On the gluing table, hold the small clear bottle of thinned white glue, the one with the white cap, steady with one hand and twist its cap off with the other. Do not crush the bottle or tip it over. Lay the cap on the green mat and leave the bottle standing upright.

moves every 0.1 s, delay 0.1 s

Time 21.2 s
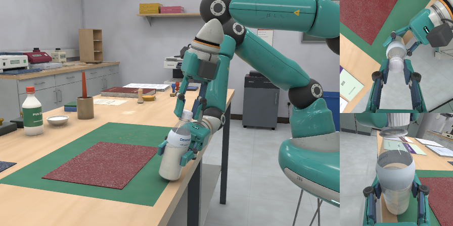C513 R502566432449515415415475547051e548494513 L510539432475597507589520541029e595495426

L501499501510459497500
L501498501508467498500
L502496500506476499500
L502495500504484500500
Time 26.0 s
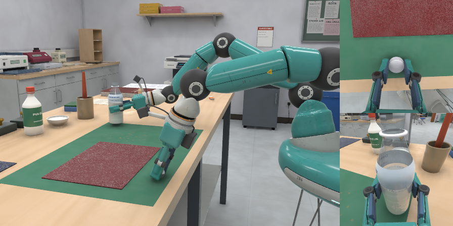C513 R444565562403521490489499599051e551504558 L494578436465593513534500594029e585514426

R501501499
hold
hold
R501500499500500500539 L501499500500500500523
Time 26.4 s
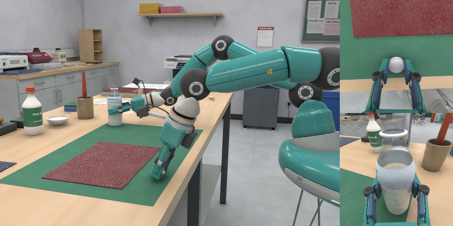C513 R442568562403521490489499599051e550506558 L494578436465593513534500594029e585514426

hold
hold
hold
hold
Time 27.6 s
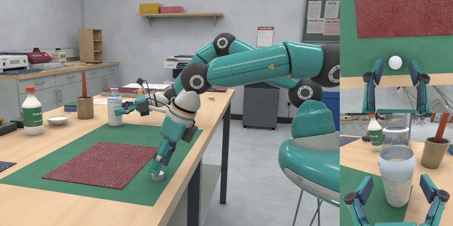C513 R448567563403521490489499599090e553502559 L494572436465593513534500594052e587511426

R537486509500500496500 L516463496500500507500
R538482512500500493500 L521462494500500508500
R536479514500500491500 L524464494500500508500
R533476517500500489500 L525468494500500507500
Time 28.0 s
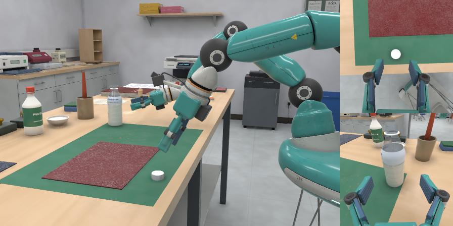C513 R461563566404525490490499599090e564491561 L499559435457589513534503594052e598493421

R529473519501500488500 L524473494500500506500
R524472519501500489500 L521478494501500505500
R519474517500500491500 L517482495501500503500
R514477515500500493500 L511488497500500502500
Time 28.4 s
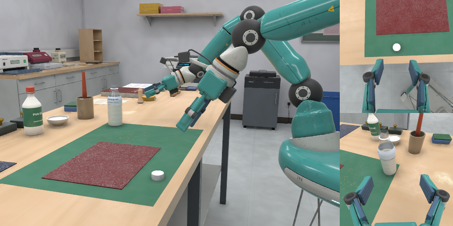C513 R475552574409540490490500599090e578478559 L510546432447584513533507594052e612479417

R510481513501500494500
R506486509501500496500
R502493504500500498500
hold
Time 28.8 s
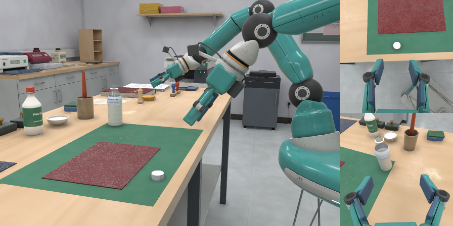C513 R481543580413549491490500599090e584474557 L514542431444582513533507594052e616477416

hold
hold
hold
hold
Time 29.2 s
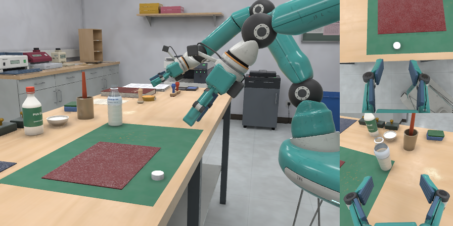C513 R481542580414550491490500599090e584474557 L514542431445582513533507594052e615477416

hold
R501499500
hold
hold
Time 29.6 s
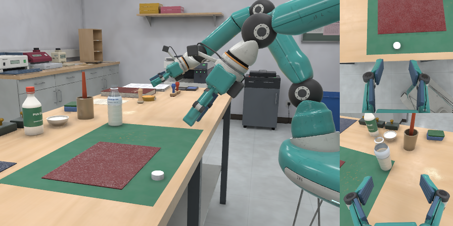C513 R481543580414550491489500599090e584474557 L514542431445582513533507594052e615477416

done
